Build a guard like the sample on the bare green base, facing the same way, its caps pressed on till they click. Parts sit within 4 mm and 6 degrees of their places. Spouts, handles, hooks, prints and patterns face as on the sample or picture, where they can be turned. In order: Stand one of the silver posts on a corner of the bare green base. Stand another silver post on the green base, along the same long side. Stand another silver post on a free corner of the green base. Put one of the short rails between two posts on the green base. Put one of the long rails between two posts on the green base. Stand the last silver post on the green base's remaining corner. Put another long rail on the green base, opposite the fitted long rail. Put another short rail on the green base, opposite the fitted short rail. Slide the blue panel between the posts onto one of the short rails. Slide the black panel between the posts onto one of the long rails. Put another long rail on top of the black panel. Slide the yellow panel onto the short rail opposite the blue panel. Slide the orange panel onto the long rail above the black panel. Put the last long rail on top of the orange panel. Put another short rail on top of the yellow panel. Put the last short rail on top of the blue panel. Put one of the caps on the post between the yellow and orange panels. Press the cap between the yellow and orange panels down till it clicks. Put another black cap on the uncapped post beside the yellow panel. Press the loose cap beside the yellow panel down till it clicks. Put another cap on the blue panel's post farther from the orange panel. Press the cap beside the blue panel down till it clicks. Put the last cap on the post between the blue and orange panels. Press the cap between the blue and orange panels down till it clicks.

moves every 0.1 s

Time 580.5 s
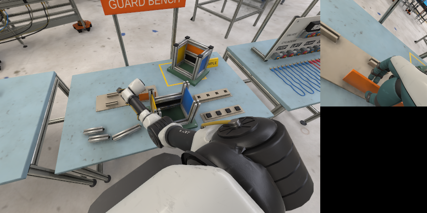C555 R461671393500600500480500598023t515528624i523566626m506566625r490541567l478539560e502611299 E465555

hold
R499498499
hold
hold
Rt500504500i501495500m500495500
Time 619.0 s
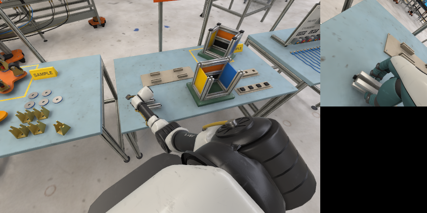C555 R472681391500600500481500598022t515525624i524562625m506562625r491541558l479540553e510616296 E465555

R500483499
R500474499
R504471500500502500500r500502499l500501499
R511472502500505500500
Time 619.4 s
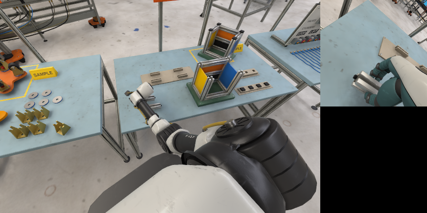C555 R472674391500600500481500598022t515526624i524562625m506562625r490542556l478541551e511617294 E465555

R522475504500510499500
R532475507500514499500
R538475509500517499500
R542473510500518499500
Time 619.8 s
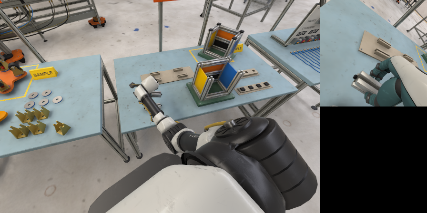C555 R486663394501600500502500600022t515526624i524562625m506562625r490543556l478542550e516618295 E465555

R543472509500519499500
R544472509500520499500
R544472510500520499500
R544472510500520499500
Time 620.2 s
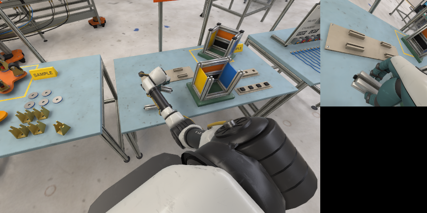C555 R502654398501600500527500596022t515526624i524562625m506562625r490543556l478542550e524617300 E465555

R544472510500519498500
R544472510500519498500
R544472510500519499500
R544472510500520499500
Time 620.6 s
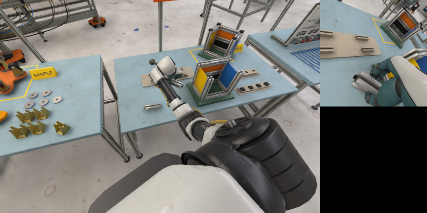C555 R522643403502600499555499584022t515526624i524562625m506562625r490543556l478542550e532613306 E465555

R544472510500520499500
R543472509500519498500
R544471509500519498500
R544472509500520499500
